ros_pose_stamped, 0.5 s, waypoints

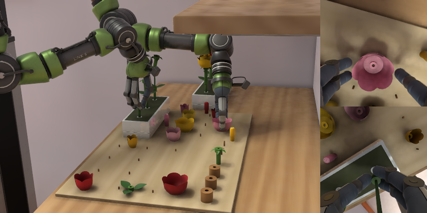R 383 65 107, -2 -3 -100, -44 -90 3, 4, tips 0 -11 146, 12 7 147, -12 13 147. L 625 135 42, 0 0 -100, 16 -99 0, 65, tips 0 42 146, 12 -41 146, -12 -41 147. Base. Camera 797 -1203 546, -25 91 -32, 97 25 -4
right_pose: {position: {x: 0.3830, y: 0.0654, z: 0.1070}, orientation: {x: 0.974, y: -0.228, z: -0.005, w: 0.016}}
right_gripper: {position: 0.0045}
right_thumb: {thumb_x: 0.0000, thumb_y: -0.0112, thumb_z: 0.1455}
right_index: {index_x: 0.0115, index_y: 0.0074, index_z: 0.1467}
right_middle: {middle_x: -0.0115, middle_y: 0.0133, middle_z: 0.1469}
left_pose: {position: {x: 0.6250, y: 0.1346, z: 0.0418}, orientation: {x: -0.997, y: -0.079, z: -0.002, w: 0.000}}
left_gripper: {position: 0.0655}
left_thumb: {thumb_x: 0.0000, thumb_y: 0.0416, thumb_z: 0.1458}
left_index: {index_x: 0.0115, index_y: -0.0411, index_z: 0.1465}
left_middle: {middle_x: -0.0115, middle_y: -0.0409, middle_z: 0.1467}
base: {forward: 0.0000, left: 0.0000, turn_left: 0.000}

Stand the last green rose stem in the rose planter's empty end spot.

right_pose: {position: {x: 0.3830, y: 0.0655, z: 0.1057}, orientation: {x: 0.973, y: -0.228, z: -0.005, w: 0.015}}
right_gripper: {position: 0.0018}
right_thumb: {thumb_x: 0.0000, thumb_y: -0.0098, thumb_z: 0.1450}
right_index: {index_x: 0.0115, index_y: 0.0070, index_z: 0.1464}
right_middle: {middle_x: -0.0115, middle_y: 0.0117, middle_z: 0.1468}
left_pose: {position: {x: 0.6253, y: 0.1347, z: 0.0399}, orientation: {x: -0.997, y: -0.079, z: -0.003, w: 0.000}}
left_gripper: {position: 0.0631}
left_thumb: {thumb_x: 0.0000, thumb_y: 0.0393, thumb_z: 0.1458}
left_index: {index_x: 0.0115, index_y: -0.0386, index_z: 0.1464}
left_middle: {middle_x: -0.0115, middle_y: -0.0383, middle_z: 0.1468}
base: {forward: -0.0001, left: 0.0001, turn_left: 0.000}
